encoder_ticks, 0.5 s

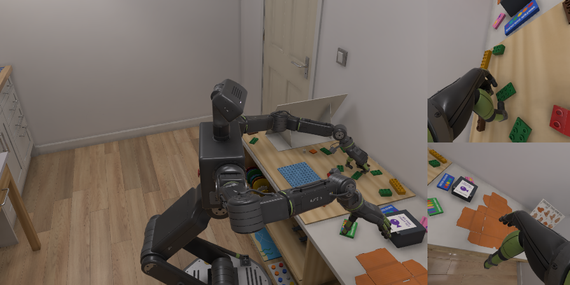R joints -2 117 9 112 100 -53 30, 446 -386 268, 0 0 -100, 100 0 0, 96, tips 15 -12 123, 21 106 124, 4 106 125, -13 107 122, -28 104 102. L joints 75 31 -79 53 85 -47 -31, 685 227 35, 14 15 -98, -71 70 0, 23, tips 16 -20 106, 17 -74 108, 6 -43 75, -10 -40 66, -21 -39 60. Torso joints 332. Base. Camera -6 -1194 1118, 0 85 -52, 100 -3 -5
2027,3377,2151,3319,3186,1447,2386,96,15,-12,123,21,106,124,4,106,125,-13,107,122,-28,104,102,2900,2406,1155,2652,3011,1512,1701,23,16,-20,106,17,-74,108,6,-43,75,-10,-40,66,-21,-39,60,332,0,0,2048

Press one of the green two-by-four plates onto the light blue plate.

2027,3377,2151,3319,3186,1447,2386,96,15,-12,123,21,106,124,4,106,125,-13,107,122,-28,104,102,2873,2367,1173,2583,3035,1527,1625,24,16,-19,106,17,-74,108,6,-43,75,-10,-40,66,-21,-39,59,332,0,0,2048
